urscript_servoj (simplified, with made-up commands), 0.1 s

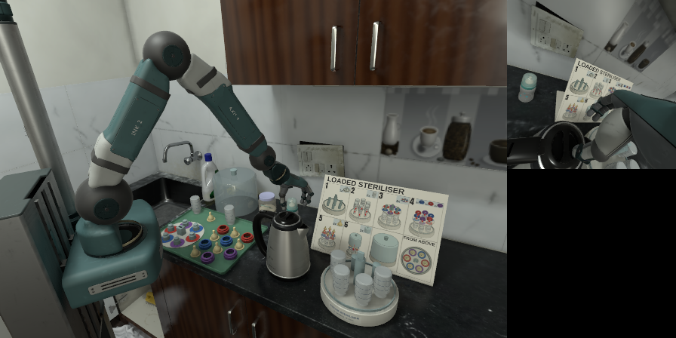R joints -7 28 121 -7 11, 585 82 267, 2 12 -99, 100 -4 2, 56, tips 15 11 124, 24 82 125, 7 83 126. Torso joints 805. Base. Camera 164 -662 752, 33 86 -38, 92 -38 -7
servoj([-0.1146, 0.4820, 2.1054, -0.1201, 0.1930])
rq_move(105)
set_thumb([0.015, 0.011, 0.124])
set_index([0.024, 0.082, 0.125])
set_middle([0.007, 0.083, 0.126])
set_torso([0.805])
set_base([0.000, 0.000, 0.0000])

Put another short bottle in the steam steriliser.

servoj([-0.2190, 0.4722, 2.1515, -0.1696, 0.2713])
rq_move(104)
set_base([0.000, 0.000, -0.0002])
